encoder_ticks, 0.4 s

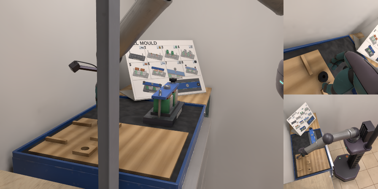R joints -17 68 -23 74 -28 29 92, 682 -52 61, 0 0 -100, 53 -85 0, 44, tips 15 17 124, 24 76 126, 6 76 126, -10 40 66, -21 39 60. Torso joints 930. Base. Camera 253 762 357, 32 -91 -25, -94 -34 3
1849,2818,1787,2886,1732,2376,3099,44,15,17,124,24,76,126,6,76,126,-10,40,66,-21,39,60,930,0,0,2048

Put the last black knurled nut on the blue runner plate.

1848,2872,1784,2863,1724,2355,3132,44,15,17,124,24,76,126,6,76,126,-10,40,66,-21,39,59,930,0,0,2048
